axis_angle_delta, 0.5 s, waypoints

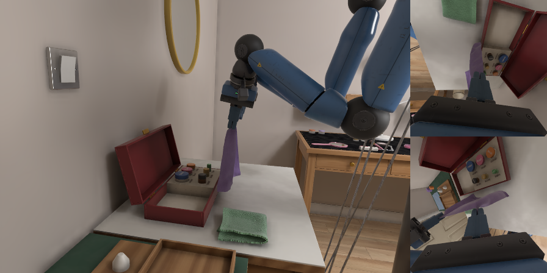R 480 -176 268, 16 59 -79, -13 -78 -61, 2. L 478 41 270, 18 -29 -94, 98 1 19, 2. Base. Camera 388 845 404, 21 -96 -21, -98 -22 3

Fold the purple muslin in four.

right position: 0.0 0.0 0.0; gripper: 0.0
left position: 0.0 0.0 0.0; gripper: 0.0
base: 0.0 0.0 0.0
